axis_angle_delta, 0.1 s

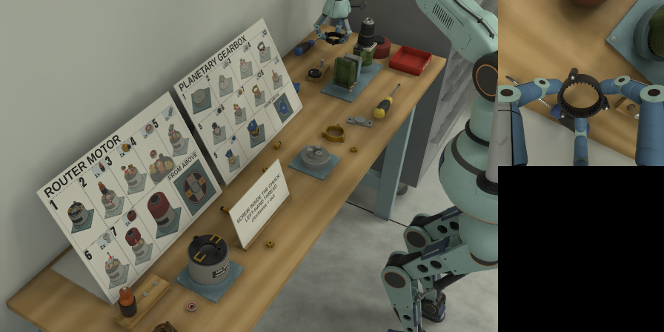R 573 -329 60, -1 0 -100, -14 99 0, 54, tips 0 -35 140, 30 17 138, -30 17 138. Base. Camera -172 1388 1086, 40 -64 -66, -84 -54 0

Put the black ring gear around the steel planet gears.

position: 0.0 1.6 4.7; rotation: 0.00 0.01 -1.00 2.1; gripper: 3.9; thumb: 0.0 0.9 -0.3; index: -1.4 -0.8 -0.5; middle: 1.3 -0.7 -0.5
base: 0.0 0.0 0.0
